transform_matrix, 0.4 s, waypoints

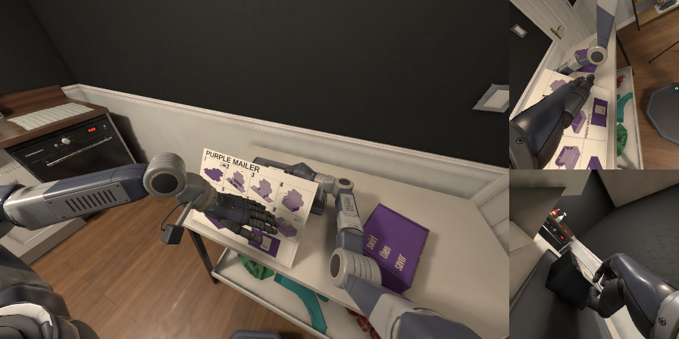R 707 -117 77, 53 51 -67, 26 66 71, 2, tips 17 33 107, 18 57 108, 6 43 74, -10 41 66, -21 39 60. L 343 64 198, 0 0 -100, -12 99 0, 30, tips 55 -104 74, 27 -144 97, 4 -153 102, -17 -145 97, -40 -123 85. Base. Head 3 40. Camera 119 5 615, 76 4 -65, 5 -100 0
right matrix: -0.807 0.257 0.531 0.707 0.548 0.661 0.513 -0.117 -0.219 0.705 -0.674 0.077; gripper: 0.002; thumb: 0.017 0.033 0.107; index: 0.018 0.057 0.108; middle: 0.006 0.043 0.074; ring: -0.010 0.041 0.066; little: -0.021 0.039 0.060
left matrix: -0.993 -0.117 0.000 0.343 -0.117 0.993 -0.004 0.064 0.001 -0.004 -1.000 0.198; gripper: 0.030; thumb: 0.055 -0.104 0.074; index: 0.027 -0.144 0.097; middle: 0.004 -0.153 0.102; ring: -0.017 -0.145 0.097; little: -0.040 -0.123 0.085
base: 0.000 0.000 0.000
head: 0.051 0.701

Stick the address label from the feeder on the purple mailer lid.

right gripper: 0.000; thumb: 0.018 0.036 0.105; index: 0.019 0.052 0.106; ring: -0.010 0.041 0.065; little: -0.021 0.039 0.059
left matrix: -0.993 -0.117 0.001 0.343 -0.117 0.993 -0.004 0.064 0.000 -0.004 -1.000 0.198; thumb: 0.056 -0.104 0.074; index: 0.027 -0.144 0.096; middle: 0.005 -0.153 0.102
